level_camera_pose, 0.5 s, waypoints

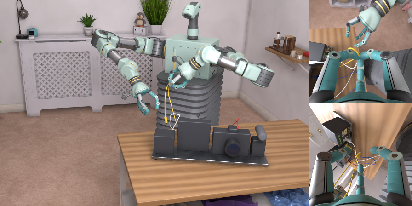R -9 714 1728, 47 74 -48, 36 33 87, 56, tips 0 -36 147, 32 18 146, -31 18 147. L 89 581 1733, -69 71 16, -38 -54 75, 0, tips 0 6 133, 5 -5 132, -7 -4 135. Base. Camera 854, 1 36 93, 100 -2 0
R498678682547574452536533587056t500500500i500500500m500500500 L522645683431571516462446575000t500500500i500500500m500500500 B500500500

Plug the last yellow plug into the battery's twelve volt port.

L522645683431571516462446575015t500483486i480514479m524514474
